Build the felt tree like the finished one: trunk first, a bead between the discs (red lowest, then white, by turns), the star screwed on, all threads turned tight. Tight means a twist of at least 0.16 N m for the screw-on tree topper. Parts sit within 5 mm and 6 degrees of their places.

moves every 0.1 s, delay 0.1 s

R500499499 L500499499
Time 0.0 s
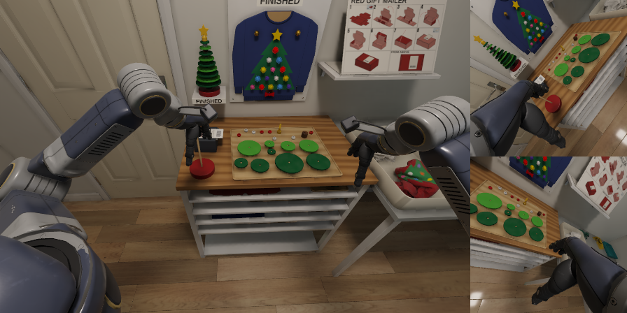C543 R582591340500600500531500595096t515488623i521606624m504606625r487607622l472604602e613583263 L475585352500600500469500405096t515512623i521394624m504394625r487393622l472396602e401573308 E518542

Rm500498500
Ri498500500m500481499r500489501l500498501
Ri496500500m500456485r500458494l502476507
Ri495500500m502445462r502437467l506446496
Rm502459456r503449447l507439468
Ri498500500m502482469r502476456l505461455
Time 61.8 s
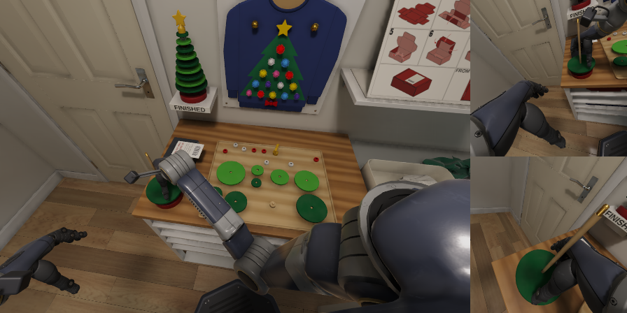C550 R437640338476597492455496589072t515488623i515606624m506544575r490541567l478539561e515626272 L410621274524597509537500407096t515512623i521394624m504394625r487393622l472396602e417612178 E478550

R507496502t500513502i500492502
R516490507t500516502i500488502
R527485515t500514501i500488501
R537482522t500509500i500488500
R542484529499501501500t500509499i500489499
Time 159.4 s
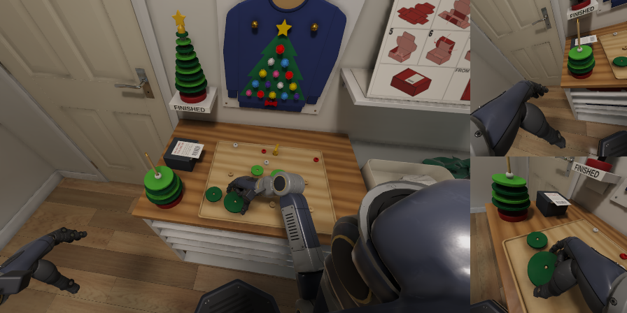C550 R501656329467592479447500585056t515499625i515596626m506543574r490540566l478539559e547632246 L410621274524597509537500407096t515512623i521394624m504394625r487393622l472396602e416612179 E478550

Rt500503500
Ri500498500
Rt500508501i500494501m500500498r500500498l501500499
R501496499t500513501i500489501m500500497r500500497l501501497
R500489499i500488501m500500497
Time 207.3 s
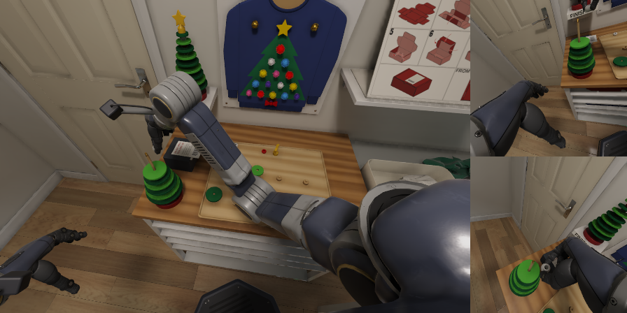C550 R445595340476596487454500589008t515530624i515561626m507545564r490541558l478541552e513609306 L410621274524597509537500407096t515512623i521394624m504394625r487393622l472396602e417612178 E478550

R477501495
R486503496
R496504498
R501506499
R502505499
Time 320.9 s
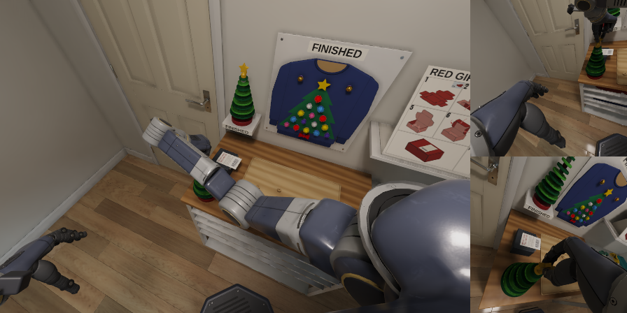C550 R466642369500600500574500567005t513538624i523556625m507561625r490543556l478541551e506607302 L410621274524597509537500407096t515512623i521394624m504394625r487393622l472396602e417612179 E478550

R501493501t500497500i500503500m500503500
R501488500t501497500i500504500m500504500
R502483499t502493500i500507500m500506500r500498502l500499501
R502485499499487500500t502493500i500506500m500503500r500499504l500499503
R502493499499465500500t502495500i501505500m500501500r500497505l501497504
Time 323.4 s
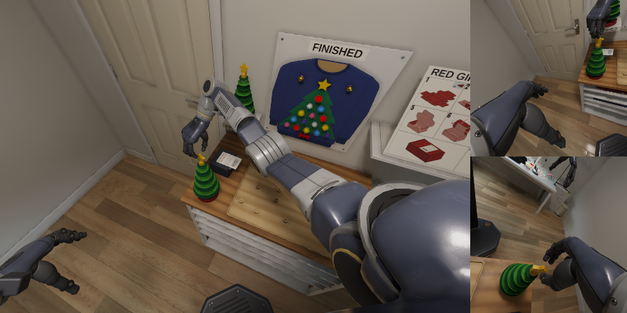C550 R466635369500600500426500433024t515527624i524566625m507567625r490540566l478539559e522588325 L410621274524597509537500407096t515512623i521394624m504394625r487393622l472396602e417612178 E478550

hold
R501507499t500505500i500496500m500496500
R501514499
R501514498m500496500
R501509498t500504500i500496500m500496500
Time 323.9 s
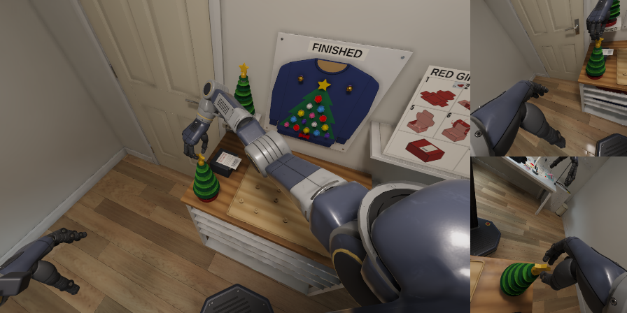C550 R466639369500600500426500433018t515531624i524563625m507564625r490540566l478539559e521588325 L410621274524597509537500407096t515512623i521394624m504394625r487393622l472396602e417612178 E478550

R502504499t500504500i500496500m500496500
R502501499i500496500m500501500
Rt500504500i500496500
Rt500504500i500496500
Rt500499500i500496500
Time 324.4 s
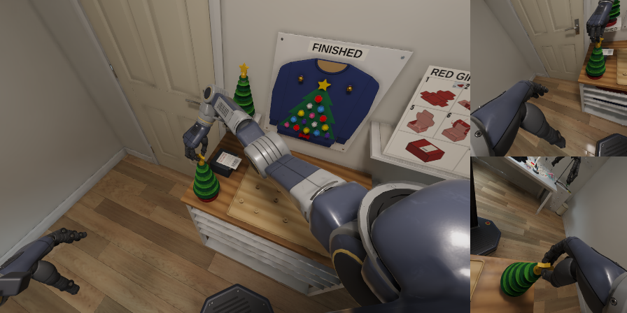C550 R466641369500600500426500433010t515535624i524558625m507563625r490540566l478539559e521589325 L410621274524597509537500407096t515512623i521394624m504394625r487393622l472396602e417612178 E478550

Rt501504498i499498499m499498499
R501501499t502513495i498494497m499494498r500500498l501501498
R501503499500502500500t502519493i498492496m499491497r500500497
R501503499500513500500l501501497
R502502499500524500500t502519493i498491497m500492497r500500497
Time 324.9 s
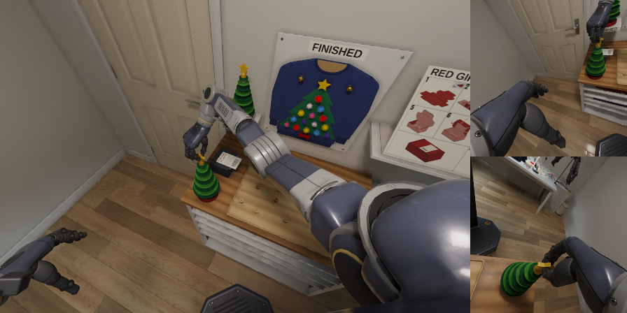C550 R466642370500600500423500436006t515538624i523556625m506561624r490540564l479540558e523592324 L410621274524597509537500407096t515512623i521394624m504394625r487393622l472396602e417612178 E478550

R502502499500530500500t503520492m500492497r500500497l500500498
R501502499500536500500r500500497l500500498
R500502499500545500500i498490496r500500497l500500498
R500502499500551500500
R500502498500552500500r500501497l500501498
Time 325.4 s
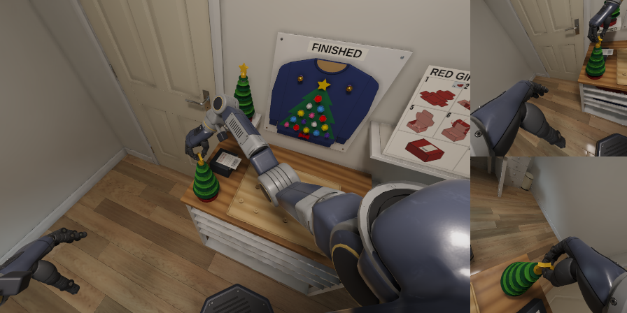C550 R466642370500600500401500490005t514538624i523556625m507561624r490540560l479540555e531610314 L410621274524597509537500407096t515512623i521394624m504394625r487393622l472396602e417612178 E478550

R500503499500552500500
R499502499500552500500
R499502499500552500500r499501499l500501498
R499502499500552500500
R499502499500552499500
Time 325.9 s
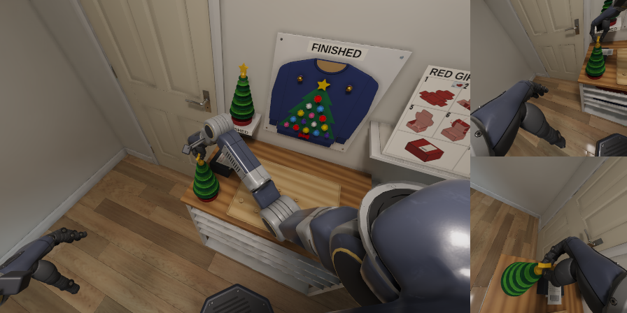C550 R466642370500600499436500577005t513538624i523555625m507561624r490541557l478541552e531622298 L409621274524597509537500407096t515512623i521394624m504394625r487393622l472396602e416612179 E478550

R499502500501553499500i499492497r500501499
R499502500501553500500
R500502500500552500500
R500502500500552499500
R500502500500552499500
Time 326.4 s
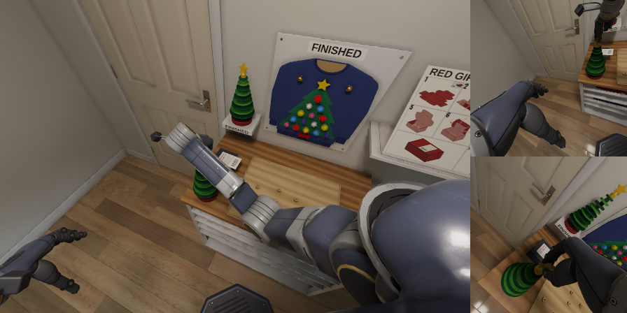C550 R466642370499600499528501596005t513538623i523555625m507561624r490542556l478542551e517617298 L409621274524597509537500407096t515512623i521394624m504394625r487393622l472396602e417612179 E478550

R501502499500539500500
R501502499500518500500t506520492m499491496r500501500
hold
hold
R501502500500500500500
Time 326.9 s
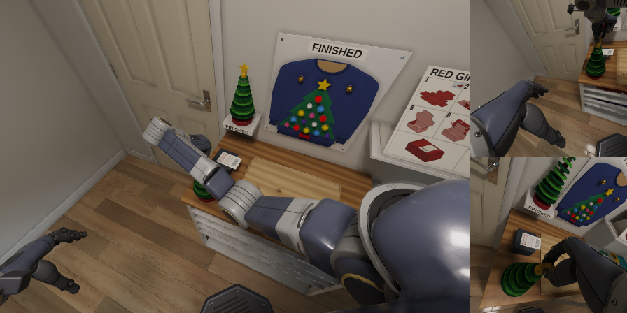C550 R466642370500600500574500567005t513538623i523555625m506561624r490543556l478542551e505607302 L410621274524597509537500407096t515512623i521394624m504394625r487393622l472396602e417612179 E478550

hold
Rt506519493
R501500501t503509497i499496498m500496498
R501498501t500499500i500501500m500501500
R501496501t500498500i500502500m500502500
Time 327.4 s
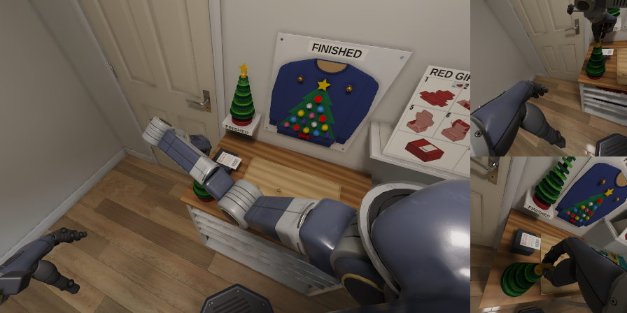C550 R466642370500600500574500567006t513538624i523556625m506561624r490543556l478542551e505607302 L410621274524597509537500407096t515512623i521394624m504394625r487393622l472396602e417612179 E478550

R501493500t500498500i500503500m500503500
R501488499t501498500i500504500m500504500
R502483499t502494500i500507500m500505500r500499502l500499502
R502485499500487500500t502493500i500507500m500502500r500498504l500499503
R502493500500465500500m500500501r500498507l501498506e527522497
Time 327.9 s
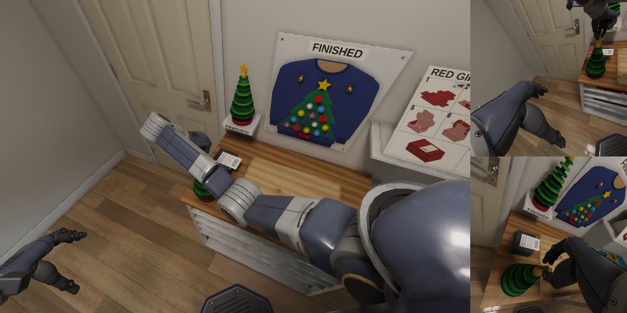C550 R466637369500600500574500567015t513533624i523561625m506566624r490543557l478542551e505606302 L410621274524597509537500407096t515512623i521394624m504394625r487393622l472396602e417612178 E478550

R502499499500452500500i501503501r500500504l500499504
R502500499500449501500r500500504l500500503
R502500499500449501500l500500502
R501500499500449500500t501500501r500500502
R501500499500449500500r500500502
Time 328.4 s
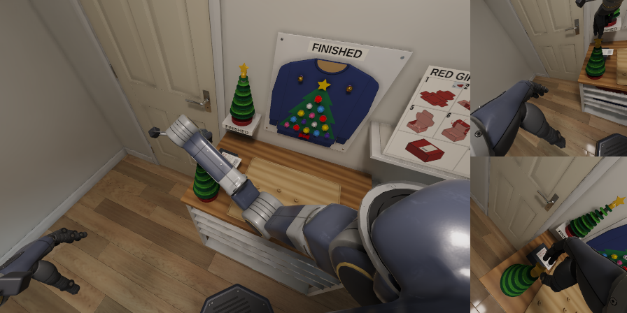C550 R466636369500600499500501600024t514527624i524566626m506566625r490541564l478540557e521619299 L410621274524597509537500407096t515512623i521394624m504394625r487393622l472396602e417612178 E478550

R501500500500449500500l501500501
R502500500500448500500r500499501
R502499500500448501500r500499501
R502499500500449501500l500499501
R502500499499449500500
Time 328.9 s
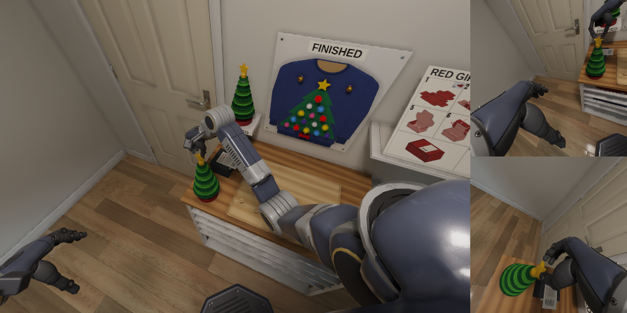C550 R466636369500600500412500547024t515528625i524566626m506566625r490540566l479540559e532617306 L410621274524597509537500407096t515512623i521394624m504394625r487393622l472396602e417612178 E478550

R502500499499448500500
R501499500500448501500
R501499499500453501500
R501499498500461500500
R502499499500466500500
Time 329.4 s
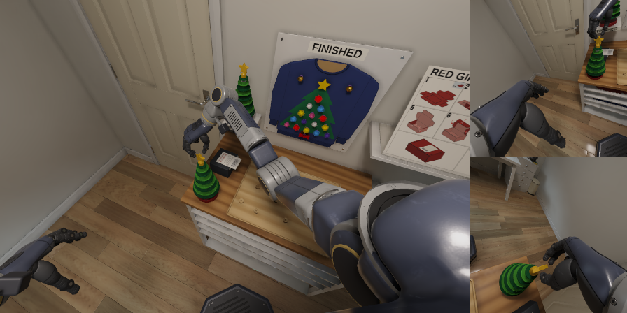C550 R466636369500600500407500464024t515528625i524566626m506566625r490540566l479539560e528602319 L410621274524597509537500407096t515512623i521394624m504394625r487393622l472396602e417612178 E478550

R501498499500475500500
R501499498500488500500
R502500498
hold
hold
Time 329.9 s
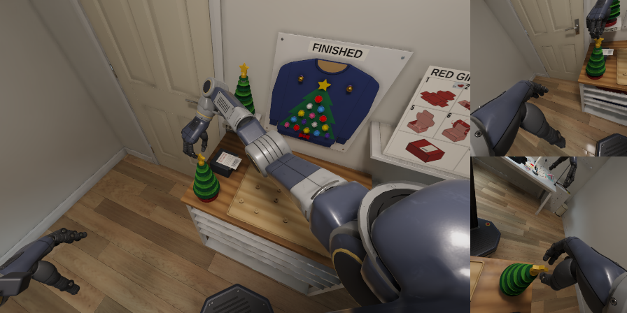C550 R466636369500600500426500433024t515528625i524566626m506566625r490540566l479539560e522588325 L410621274524597509537500407096t515512623i521394624m504394625r487393622l472396602e418612178 E478550

hold
R501507499t500505500i500495500m500496500
R501514499t500506500i500494500m500495500
R501514498t500506500i500494500m500495500
R501509498t500506500i500494500m500499500
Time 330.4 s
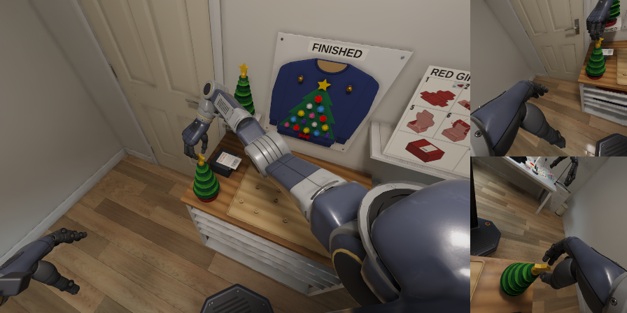C550 R466639369500600500426500433017t515531625i524563626m506563626r490540566l479539560e521588325 L410621274524597509537500407096t515512623i521394624m504394625r487393622l472396602e417612178 E478550

R502505499t500505500i500494500
Rt500506500i500493500
Rt500500499i499493499
Rt501506497i499496498m500496498r500500499
Rt501515495i498493497m499492497r500500497l500501498
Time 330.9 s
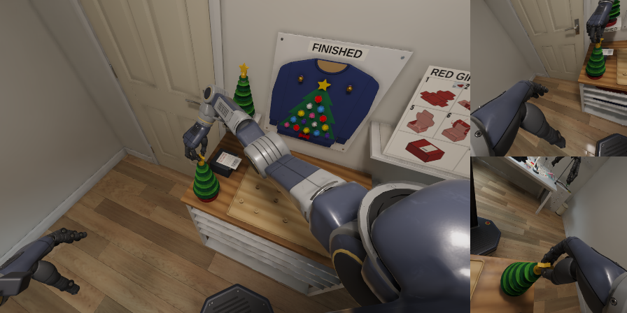C550 R466642369500600500426500433008t515536625i525556627m506563626r490540566l479539560e521589325 L410621274524597509537500407096t515512623i521394624m504394625r487393622l472396602e417612178 E478550

Rt503523491i497490495m499489495l501500497
R502501499t503523491i497489495m499489496r500500497l501501497
R501503499500502500500i497488495r500500497l501501498
R501503499500513500500r500500497l501500498
R501503499500524500500r500500497l500500498
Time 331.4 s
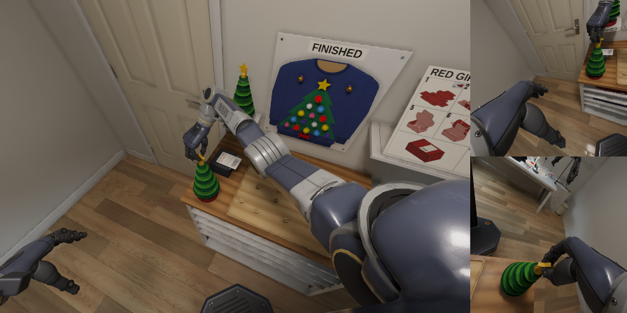C550 R466642369500600500425500434005t515538624i524556625m506561625r490540562l479540556e521589325 L410621274524597509537500407096t515512623i521394624m504394625r487393622l472396602e417612178 E478550

R501502499500530500500r500500497l500500498
R501503499500536500500
R501503499500545500500r500501497l500501498
R501503499500551500500
R500503499500552500500
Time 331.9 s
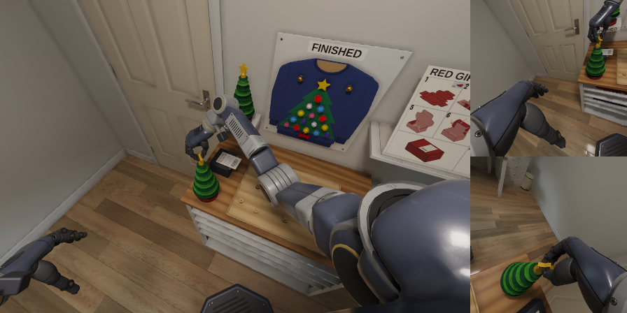C550 R466642370500600500401500490005t514538624i524555625m506561625r490540558l479540553e531610313 L410621274524597509537500407096t515512623i521394624m504394625r487393622l472396602e417612178 E478550

R500503499500552500500r499501499l500501498
R499503499500552500500
R499503499500552500500
R499503499500552500500r500502499
R499503499500553500500
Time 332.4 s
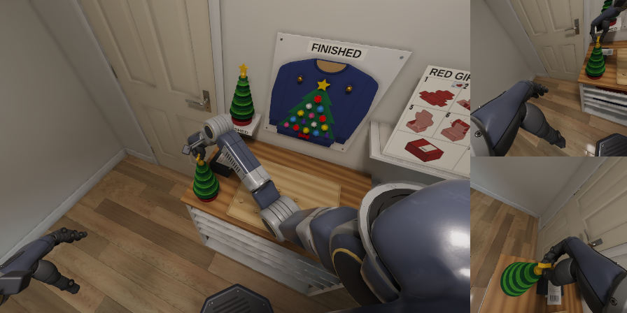C550 R466642370500600500436500577005t514537624i524555625m506560625r490542556l478542551e531622298 L409621274524597509537500407096t515512623i521394624m504394625r487393622l472396602e416612179 E478550

R500503500500553500500
R500503500500552500500
R499503500500552499500
R500503500500552499500
R500503500500552500500t506523491
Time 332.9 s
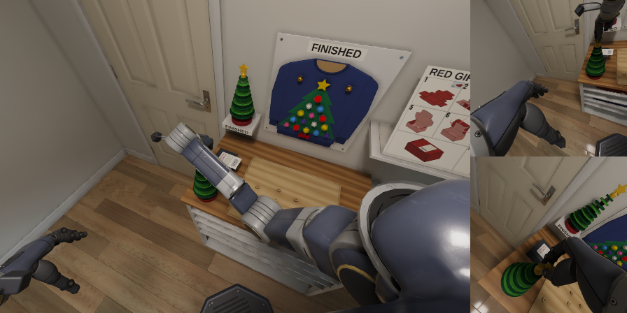C550 R466642370500600500538501593005t513538624i524554625m506561625r490543556l478542551e513614300 L409621274524597510537500407096t515512623i521394624m504394625r487393622l472396602e417612179 E478550

R500502500500539500500
R501502499500518499500
hold
hold
R501502500
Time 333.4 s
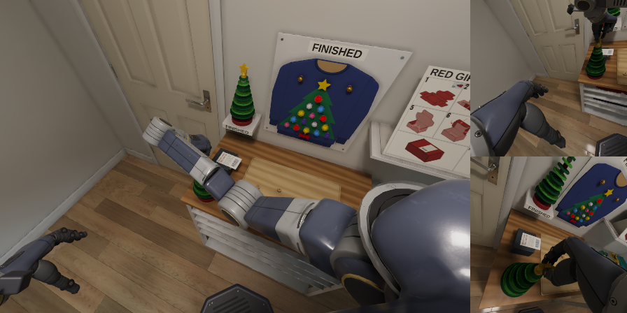C550 R466642370500600500574500567005t513538624i524555625m506561625r490543556l478542551e505607302 L410621274524597509537500407096t515512623i521394624m504394625r487393622l472396602e417612179 E478550

hold
Rt507522492
R500501501t503511497i499495498m500495498
R501499501t500499500i500501500m500501500
R501496500t500498500i500502500m500502500
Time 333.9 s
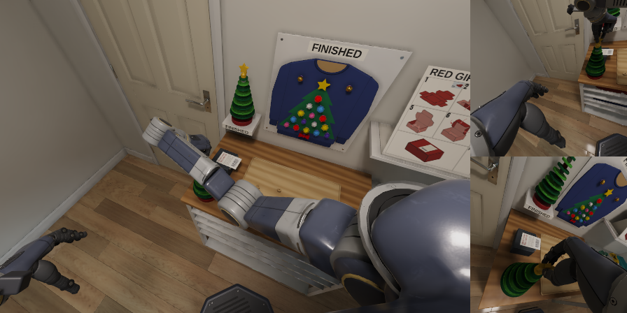C550 R466642370500600500574500567005t513537624i524555625m506561625r490543556l478542551e505607302 L410621274524597509537500407096t515512623i521394624m504394625r487393622l472396602e417612179 E478550

R501493500t500497500i500503500m500503500
R501487500t501497500i500504500m500504500
R502480499t502492499i500510500m500508500r500498502l500499502
R502482498t502490499i500511500m500507500r500499504l500499503
Rt502492500m500503500r500498507l501498506
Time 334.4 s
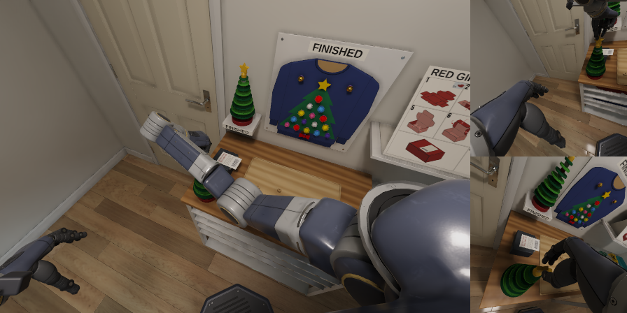C550 R466637369500600500574500567017t513532624i524560625m506566625r490543556l478542551e505606302 L410621274524597509537500407096t515512623i521394624m504394625r487393622l472396602e417612178 E478550

Rt501496500l500499504
Rr500500504
Rr500499503l500500502
Rt500499501i500503501m500501500
Rt500490502i500512502m500507501r500499504l501500502
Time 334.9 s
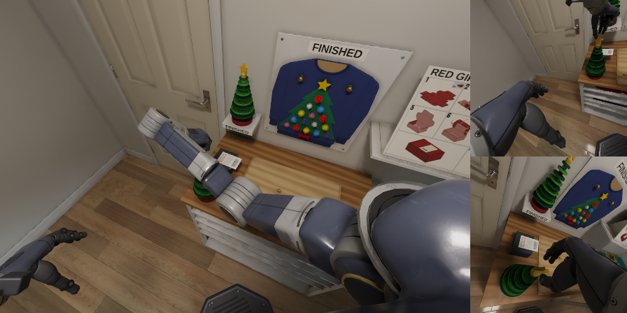C550 R466635369500600500574500567030t515524624i524569625m506569625r490541564l478540557e504605303 L410621274524597509537500407096t515512623i521394624m504394625r487393622l472396602e417612178 E478550

Rt500478502i499523502m500519502r499500527l502496516
Rt500470499i498531498m499530501r497530553l499511542
Rt501473497i497522497m498524500r497558551l493544548
Ri498514497m498519498r499559528l491565527
Rr500536505l492552503
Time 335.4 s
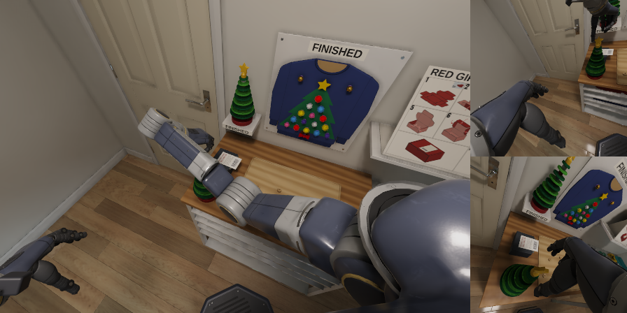C550 R466635369500600500574500567094t515492624i521602625m505599627r487579622l475564608e504605303 L410621274524597509537500407096t515512623i521394624m504394625r487393622l472396602e417612178 E478550

Rr500518498l500523495
Rt499500500i500498501m500500499r500507499l501505498
R499499501500488500500t500509501i500487501m500491500r500492499l502480505
R496499503500469500500t500512501i500489501m500488500l500494503
R496500501500458501500t500513501i500488500m500487500r500489500l500496502
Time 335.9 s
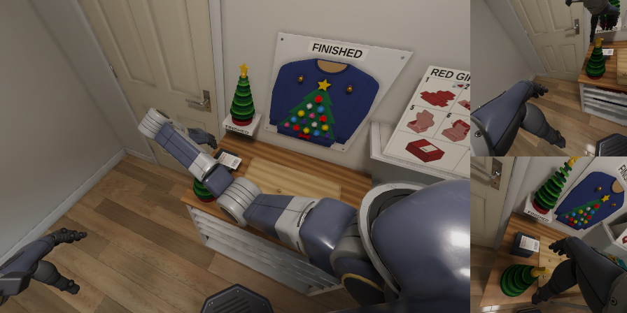C550 R465635370500600500569500572096t515490624i521601626m504603625r488602622l472596606e505606302 L410621274524597509537500407096t515512623i521394624m504394625r487393622l472396602e417612178 E478550

R499500498500455501500t500512500i500489500m500488500r500489500l500495501
R501499496500455500500t500513500i500488500m500488500r500488500l501485501
R502499496500455500500t500512500i500489500m500488500r500489500l501486500
R502500496500454500500t500512500i500489500m500488500r500488500l500490500
R502500496500454500500t500511500i500488500m500488500r500488500l500494500
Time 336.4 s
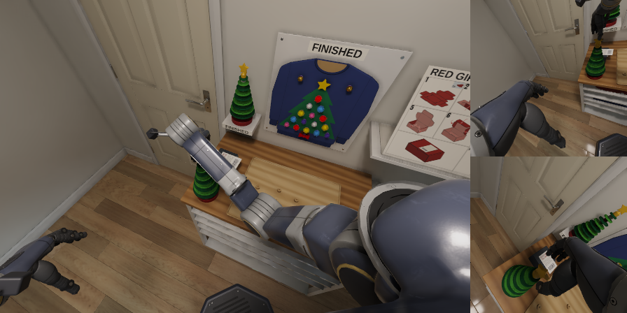C550 R464635369500600499492501600057t515511624i521582626m504583625r488582622l473578609e520618298 L410621274524597509537500407096t515512623i521394624m504394625r487393622l472396602e417612178 E478550

R503500497500455500500t500510500i500488500m500488500r500488500l500495500
R504500497500455501500t500509500i500494500m500495500r500494500l500495500
R504500497500454501500t500503500i500496500m500495500r500496500
R504499498500454500500t500504500m500497500
R505500498500454500500t500502499i500497499m500498499
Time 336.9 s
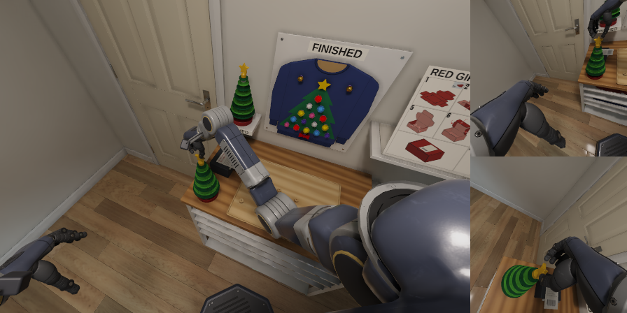C550 R464635368500600500418500558029t515525625i521568626m504569625r488568622l472570609e529620301 L410621274524597509537500407096t515512623i521394624m504394625r487393622l472396602e417612178 E478550

R505500498500454500500t500510498i500494499m500497499
R504499499500454500500t500503500i500498500m500499500
R504499500499455500500t500507499i500497499m500498500
R505499500499456500500t500496501i500503501m500501501
R504499500500458501500
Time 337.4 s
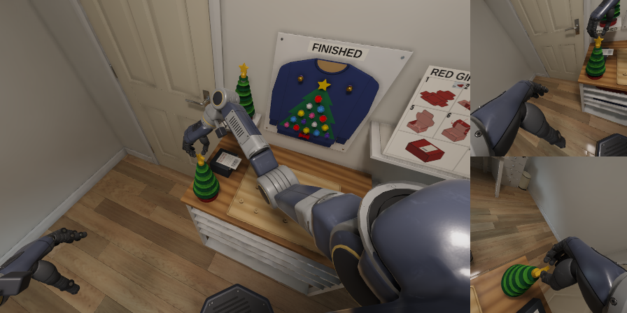C550 R466635367500600500403500475018t515531624i521563625m504566625r488567622l472569609e529606316 L410621274524597509537500407096t515512623i521394624m504394625r487393622l472396602e417612178 E478550

R503502500501466501500i500503501
R502507499500483500500
R502511498500495500500
R502512499
R502509499
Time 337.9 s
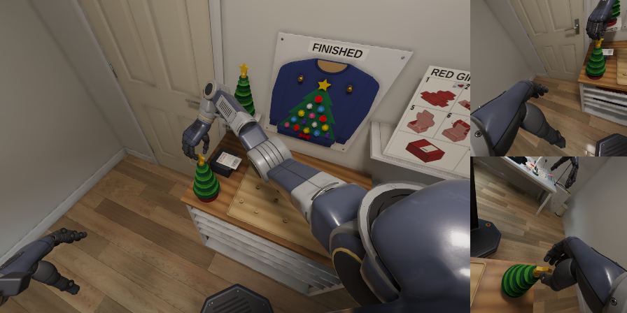C550 R467638368500600500426500433024t515527624i521566626m504566626r488567622l472569609e523592324 L410621274524597509537500407096t515512623i521394624m504394625r487393622l472396602e418612178 E478550

R502504499
hold
hold
R501501499t500503500i500496500m500497500r500497500l500497500
R501502499t500505500i500494500m500494500r500494500l500495500
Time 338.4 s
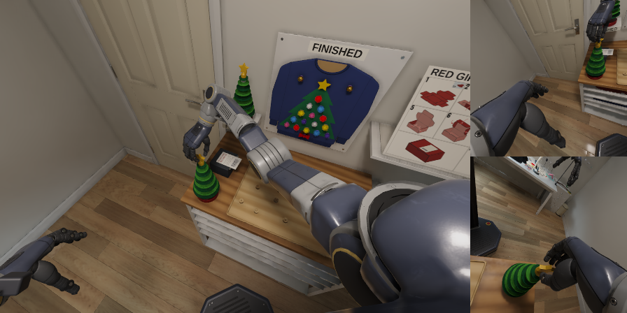C550 R467640368500600500426500433024t515527624i521566626m504566626r488567622l472569609e523592323 L410621274524597509537500407096t515512623i521394624m504394625r487393622l472396602e417612178 E478550

Rt500505500i500494500l500495500
Rt500504500i500493500m500494500r500499500l500495500
R502500499t500504500i500493500m500494500l500495500
Rt500502500i500493499m500499499r500501499l500495500
Rt500501500m500498499r500498499l500493500
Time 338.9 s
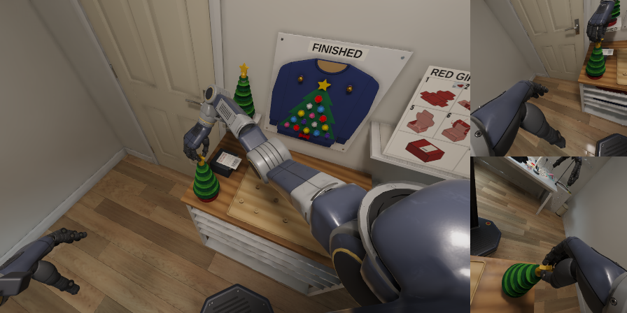C550 R467641368500600500426500433010t515533625i521556626m504560626r488564622l472561609e523592324 L410621274524597509537500407096t515512623i521394624m504394625r487393622l472396602e417612178 E478550

R502501499t501515495i499493497m500494497l500493500
R502504499t503528488i499486494m500490496r500497499
R502507499500503500500t505537480i499481490m501487494r500495499
R501507499500516500500t505535482
R500507498500529499500i499479489l500499500
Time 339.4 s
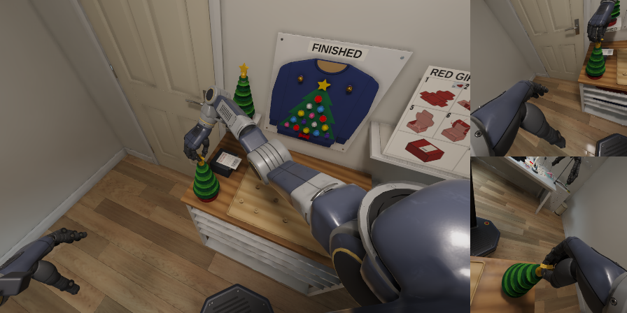C550 R467642368499600500423500436004t516537623i520555625m504558625r487561621l472553609e523593324 L410621274524597509537500407096t515512623i521394624m504394625r487393622l472396602e417612178 E478550

R499506498500537499500i501477489r500497499
R499506499499541500500m500490496r500497499
R498506499499542500500
R498506498500542499500
R498506499500542499500
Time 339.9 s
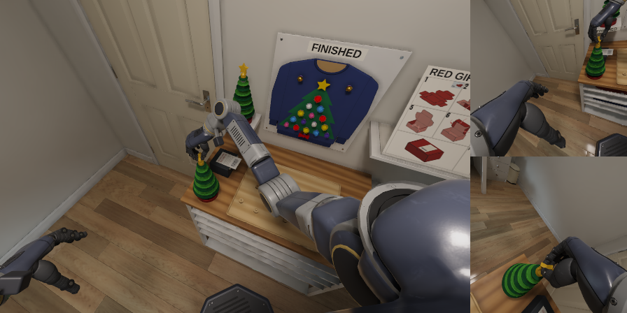C550 R466642368500600500400500503004t517537623i520555625m504556625r487558620l472552609e530612311 L409621274524597509537500407096t515512623i521394624m504394625r487393622l472396602e417612179 E478550

R497506499500542500500
R498506499500534500500t502533483
R498506499499523500500
R498506499499518500500
R498506499500516499500
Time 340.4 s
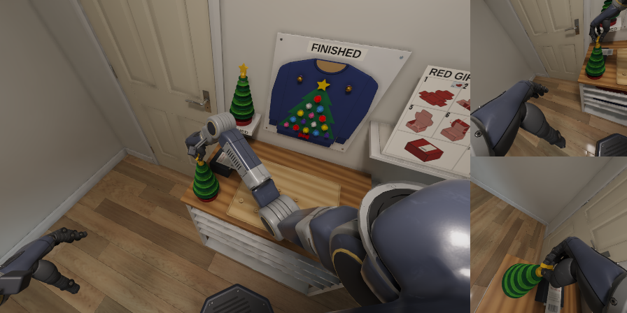C550 R464642369499600500422499563004t516536623i520554625m504556625r487558620l472552609e530622299 L409621274524597509537500407096t515512623i521394624m504394625r487393622l472396602e416612179 E478550

R499506500500515499500
R499506500499515500500
R499506500499516500500i500480490m501491496r501497499
R499506500499516500500
R499506500500516499500
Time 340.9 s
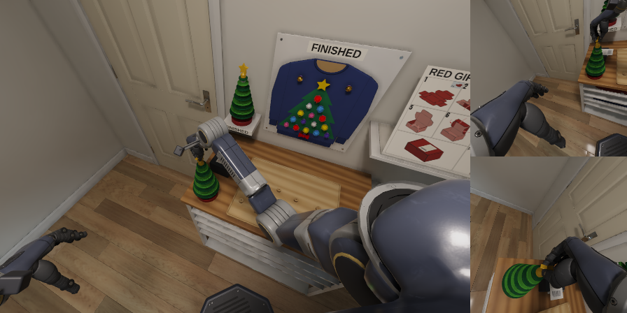C550 R464642369499600500441499580004t514535623i520553625m504557625r488560621l472552609e529623297 L409621274524597510537500407096t515512623i521394624m504394625r487393622l472396602e416612179 E478550

R499506500500516499500
R499506500499516500500
R499506501499516500500i500482492
R499506501499516500500t507535482
R499506501499516500500
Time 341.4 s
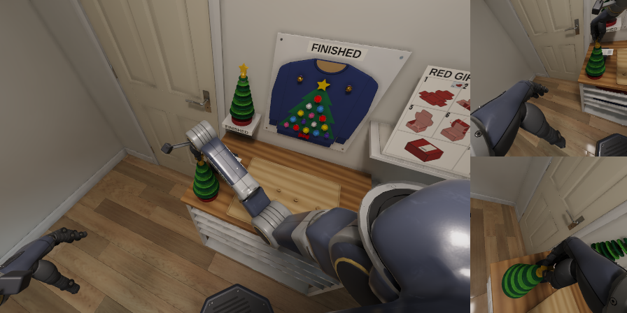C550 R464642369500600501468499595005t512534623i520552624m505557625r488563622l472552609e525622296 L409621274524597510537500407096t515512623i521394624m504394625r487393622l472396602e417612179 E478550

R500506501499512500500
Rt509537482i500485493r500492497
hold
hold
R502505501t507525490i502489495m500494497r501495498
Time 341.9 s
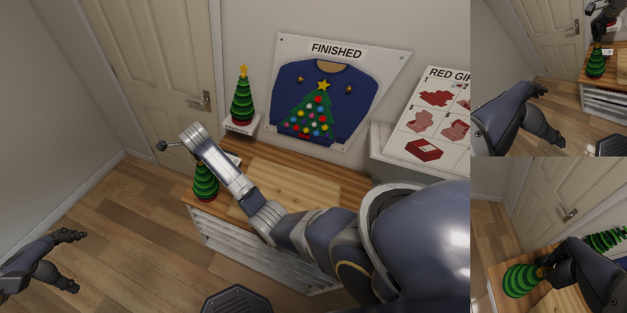C550 R463642369500600500477500597005t511534623i517551624m505557625r487563621l472552609e524622296 L410621274524597510537500407096t515512623i521394624m504394625r487393622l472396602e417612179 E478550

R502504501t502506498i501497499m500499499r500499500
Rt500499500i501501500m500501500r500501500l500501500
R502503500t500498500i500503500m500503500r500503500l500503500
R502501499500501500500t501498500i499504500m500504500r500504500l500504500
R502496499t501496500i499507500m500505500r500506500l500506500
R501489499t503488500i500517501m500513500r500512500l500517500
